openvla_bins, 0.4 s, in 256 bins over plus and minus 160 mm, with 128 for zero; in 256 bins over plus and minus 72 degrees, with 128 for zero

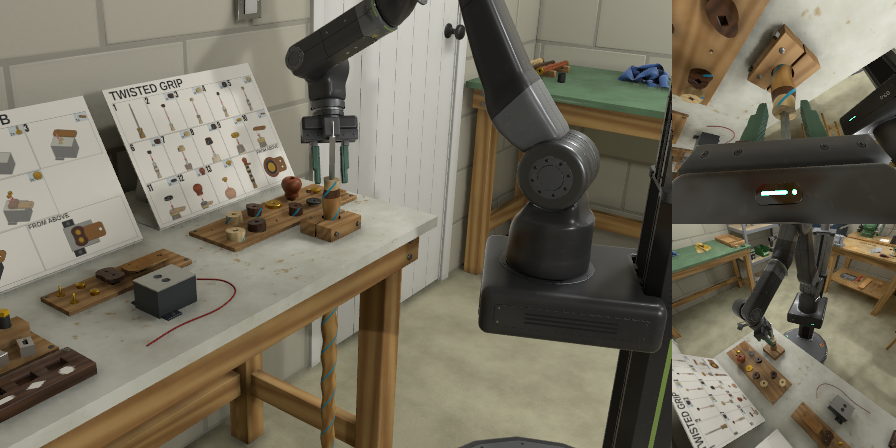R -10 -93 1528, 5 100 -5, 99 -4 14, 43. Base. Camera 600, 2 -93 -37

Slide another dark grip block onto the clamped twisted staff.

110 113 155 128 123 126 100 128 128 128
